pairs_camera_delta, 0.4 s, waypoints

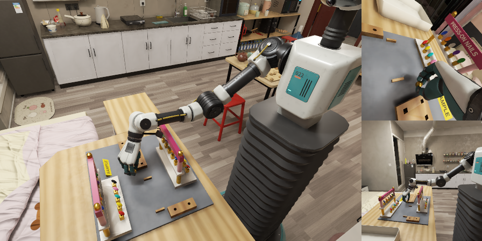R -203 216 913, -5 78 62, -32 58 -75, 11, tips 15 33 124, 24 61 125, 6 59 125, -9 40 63, -21 39 56. Base. Camera 801, 5 -78 -62

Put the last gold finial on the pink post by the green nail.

position x=+28 y=-98 z=-30 rotation rx=+0.1 ry=-2.9 rz=-2.2 grip=-11 thumb thumb_x=+1 thumb_y=+13 thumb_z=-4 index index_x=-1 index_y=-7 index_z=-2 middle middle_x=+0 middle_y=-7 middle_z=-3 ring ring_x=+0 ring_y=+0 ring_z=-4 little little_x=+0 little_y=+0 little_z=-3 | base forward=+0 left=+0 turn_left=+0.0
